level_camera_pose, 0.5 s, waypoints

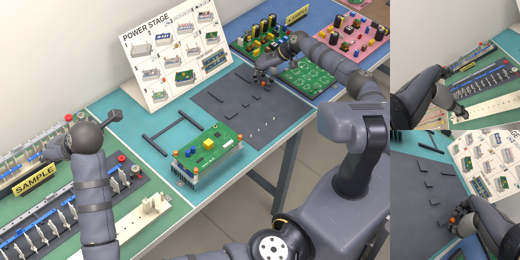R 270 1316 1397, 0 100 0, -99 0 12, 13, tips 15 27 125, 15 67 126, 6 43 74, -10 40 66, -22 39 60. L -287 980 741, 0 100 0, 77 0 -64, 96, tips 15 12 123, 21 -106 124, 4 -106 125, -13 -107 122, -28 -104 102. Base. Camera 1333, 1 75 66, 100 -1 0
R567829599500600500401500512013t500500500i500500500m500500500r500500500l500500500 L428745435500600500577500436096t500500500i500500500m500500500r500500500l500500500 B500500500

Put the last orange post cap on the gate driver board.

R567829599500600500401500512000t500509500i502487500
